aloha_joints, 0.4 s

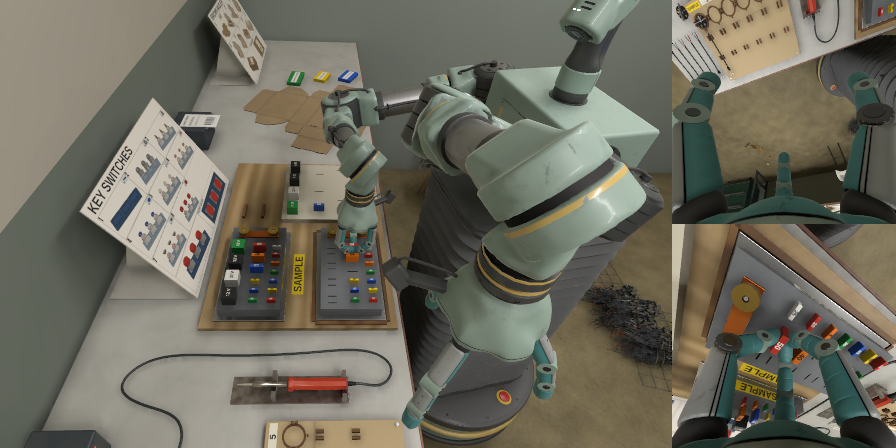R joints 77 14 -80 108 -143 124 147, 419 -2 61, 1 0 -100, 14 99 0, 2, tips 0 -13 144, 3 5 145, -6 5 143. L joints 114 -9 75 86 -59 -141 61, 428 439 354, 0 0 -100, 0 -100 0, 142, tips 0 82 147, 71 -41 147, -71 -41 147. Torso joints 306. Base. Camera 617 605 754, -17 -69 -70, -98 21 4
[1.992, -0.166, 1.304, 1.497, -1.027, -2.464, 1.067, 1.00, 0.000, 0.082, 0.147, 0.071, -0.041, 0.147, -0.071, -0.041, 0.147, 1.351, 0.249, -1.404, 1.881, -2.504, 2.161, 2.558, 0.01, 0.000, -0.013, 0.144, 0.003, 0.005, 0.145, -0.006, 0.005, 0.143, 0.306, 0.000, 0.000, 0.000]

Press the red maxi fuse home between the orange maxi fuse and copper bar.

[1.994, -0.166, 1.303, 1.498, -1.028, -2.465, 1.066, 1.00, 0.000, 0.082, 0.147, 0.071, -0.041, 0.147, -0.071, -0.041, 0.147, 1.358, 0.250, -1.402, 1.885, -2.494, 2.169, 2.558, 0.33, 0.000, 0.021, 0.118, -0.034, -0.020, 0.097, 0.030, -0.017, 0.102, 0.306, 0.000, 0.000, 0.000]
